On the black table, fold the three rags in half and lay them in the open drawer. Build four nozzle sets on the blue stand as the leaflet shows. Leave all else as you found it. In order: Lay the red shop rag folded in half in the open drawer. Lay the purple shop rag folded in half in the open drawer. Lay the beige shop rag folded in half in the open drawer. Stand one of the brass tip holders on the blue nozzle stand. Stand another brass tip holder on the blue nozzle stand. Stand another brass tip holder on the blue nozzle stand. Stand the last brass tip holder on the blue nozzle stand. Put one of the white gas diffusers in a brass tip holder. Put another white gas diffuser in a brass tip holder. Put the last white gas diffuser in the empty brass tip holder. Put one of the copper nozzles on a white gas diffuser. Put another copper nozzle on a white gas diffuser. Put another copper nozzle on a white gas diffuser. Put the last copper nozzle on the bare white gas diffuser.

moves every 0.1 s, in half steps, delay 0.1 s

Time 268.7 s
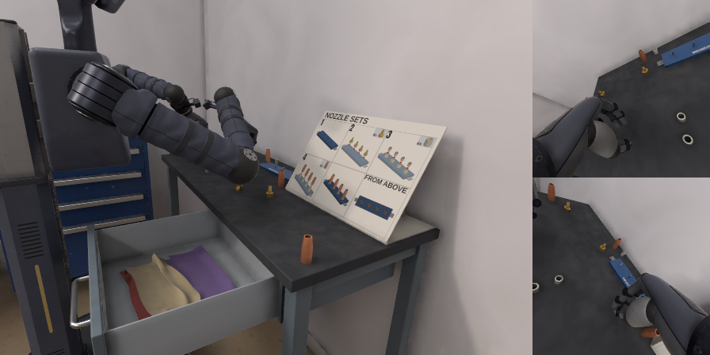C517 R479562523500600500558500582000t515543624i524550626m506550625r491541562l479540556e485551434 L432562564500600500442500418024t515473624i523434625m506434625r490460566l479461560e349498585

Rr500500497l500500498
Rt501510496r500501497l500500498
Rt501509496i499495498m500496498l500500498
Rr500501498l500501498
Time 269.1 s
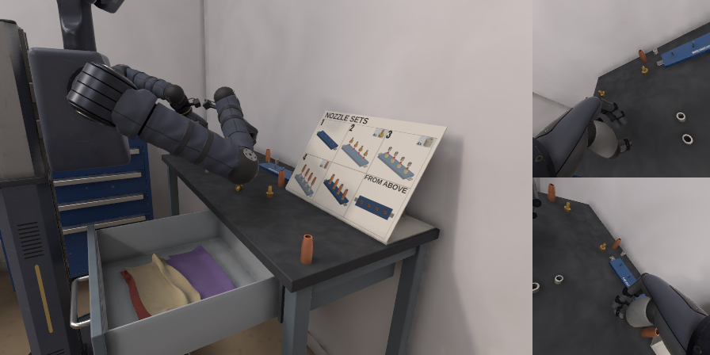C517 R479562523500600500558500582000t515543624i524550626m506550625r490541559l479540553e485551434 L432562564500600500442500418024t515473624i523434625m506434625r490460566l479461560e349498585

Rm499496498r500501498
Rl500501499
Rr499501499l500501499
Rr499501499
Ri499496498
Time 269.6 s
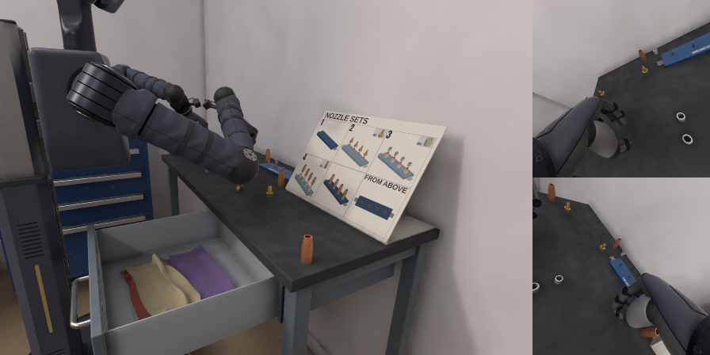C517 R479562523500600500558500582000t515543623i524550625m505550625r490543556l478542551e485551434 L432562564500600500442500418024t515473624i523434625m506434625r490460566l479461560e349498585

Rm500497498
Rt501504498i500502501
Rt500488502i502518504m499490487r500500501
Rt499467504i497540503m499488469r500499502l500499501
Rt497449500i494548498m499494457r500498506l501497503
Rt499458498i490538494m501503465r500498508l501497506
